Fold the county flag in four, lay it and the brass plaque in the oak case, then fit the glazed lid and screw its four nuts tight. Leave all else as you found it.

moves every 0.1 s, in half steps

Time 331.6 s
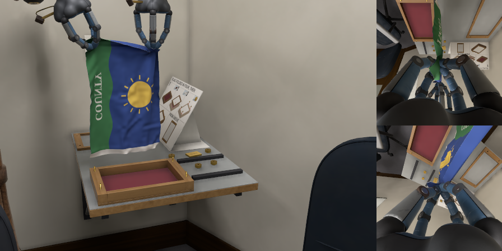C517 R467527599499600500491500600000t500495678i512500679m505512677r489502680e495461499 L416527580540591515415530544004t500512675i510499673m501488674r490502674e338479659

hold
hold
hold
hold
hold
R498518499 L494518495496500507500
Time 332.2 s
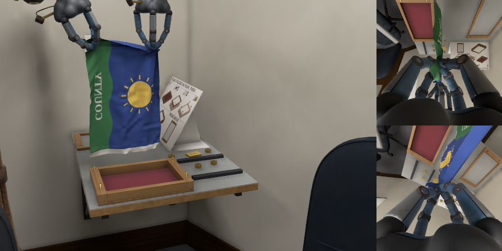C517 R467527599499600500491500600000t500495678i512500679m505512677r489502680e495461499 L416527580540591515415530544004t500512675i510499673m501488674r490502674e338479659

R498540501 L494538495494500514500
R499550502502498499500 L497546497493502519500
R497548505e502528508 L494546502493502519500
R493544517 L490544514497500518500
R485540532 L483540528505498515500
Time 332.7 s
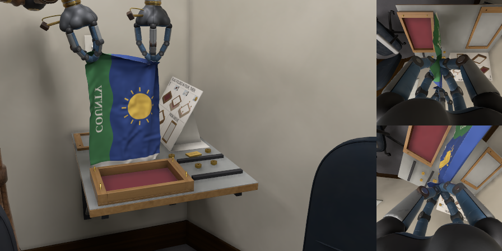C517 R467539601499600500490499600000t500495678i512500679m505512677r489502680e496468501 L415539582525596511411518543004t500512675i510499673m501488674r490501674e338486658

R483538541 L480538537508498514500e492500507
R484536543 L478538538508500514500
R483536541501498498500 L480536537508500514500
R483538541501496498500 L479536536510498514500
R483538541501494498500 L480538537512498513500
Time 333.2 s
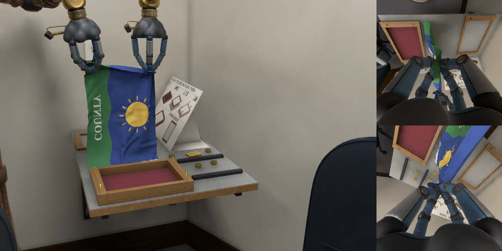C517 R462550612499600500489500599000t500495678i512500679m505512677r489502680e499475515 L411550593512597519409503542004t500512675i510499674m501488674r490501674e336487659

R483536541502494499500 L480538537514498512500e501476504
R483538541502494499500 L479538536514498510500e505458503
R484538538501494498500 L481536535512498511500e504472501
R484534536501494498500 L481534535512498511500e504492499
R485530534 L482530531509498510500t500487492
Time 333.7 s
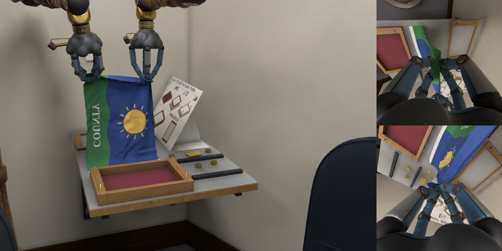C517 R458561623499600500483500599000t500495678i512500679m505512677r489502680e500482528 L407561604502595530409489540004t500512674i510499674m501488674r490501673e336482660

R491518519502498499500 L486518517506500506500
R497504505
Li479501486
Lm499522485r520499486
hold
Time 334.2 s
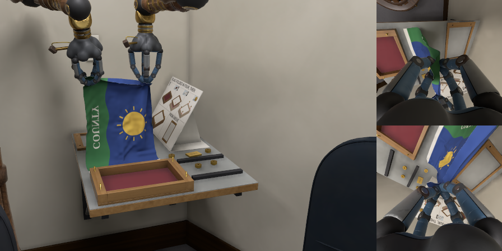C517 R457563626499600501482499598000t500495678i512500679m505512677r489502680e500484531 L405563607499595532409485540004t500512675i510499674m501488674r490501673e336482659

L496498499
hold
hold
hold
hold
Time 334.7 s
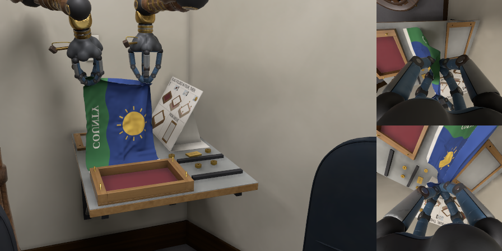C517 R457563626499600501482499598000t500495678i512500679m505512677r489502680e500484531 L406563607499595532409485540004t500512675i510499674m501488674r490501673e336482660

hold
hold
hold
hold
hold
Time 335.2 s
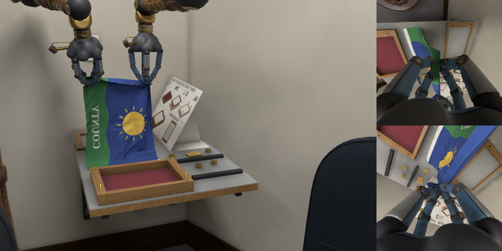C517 R457563626499600501482499598000t500495678i512500679m505512677r489502680e500484531 L406563607499595533409485540004t500512675i510499674m501488674r490501673e336482660

R493514517499496498500 L489516512501498502500
R487532533499492498500e499514544 L483534528502498506500
R484542543499490498500 L481542539502498508500
R482542543501488498500 L481542539503500510500
R481542541501488498500 L479544536505500509500
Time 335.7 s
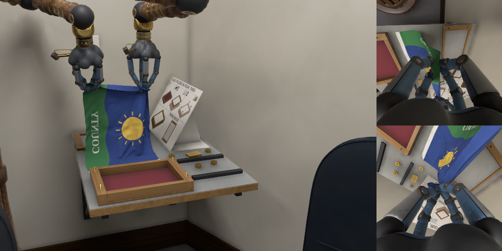C517 R454572635500600500475500597000t500495678i512500679m505512677r489502680e499488541 L403572615494594534410480538004t500512675i510499674m501488674r490501673e333486661

R483542539501490498500 L479544536504498507500e489510505
R483542539502490499500 L480542537502498508500e487512506
R481542541502490499500 L480542537503498510500e490518503
R481544541501490498500 L480544537505498509500e490518503
R482542543501488498500 L480544537504500507500e494520500
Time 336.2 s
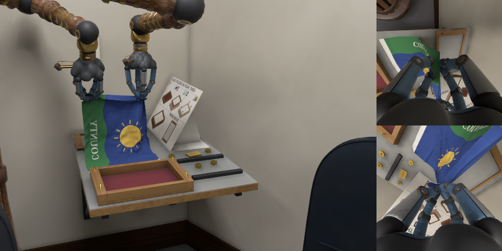C517 R450584646500600500466500594000t500496678i512500679m505512677r489502680e496495555 L398584626486592537411472536004t500512675i510499674m501488674r490501673e330489662

R481542541502488499500 L480544537502500508500e494518500
R483542539502490499500 L482542537502498508500
R487542531501488498500 L483544528502498508500t500486491
R489544520501484498500 L488544516
R496540501502482499500e493514511 L497542497499500502500
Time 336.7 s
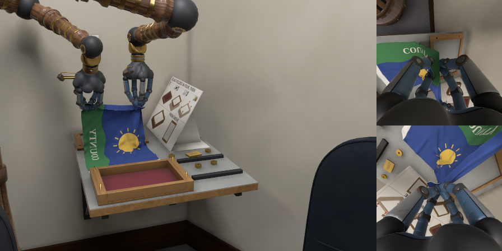C517 R446596656500600500455500589000t500496678i512500679m505512677r489502680e492501565 L395596635479590538413465535004t500512675i510499674m501488674r490501673e329495662

R504536484502480499500 L504538480498500501500
R509532474502478499500 L507534469498500499500
R510532470502480499500 L508532464497500497500
R511530467502482499500 L511532461496500495500e516522483
R512530463499482498500 L512530457496502495500
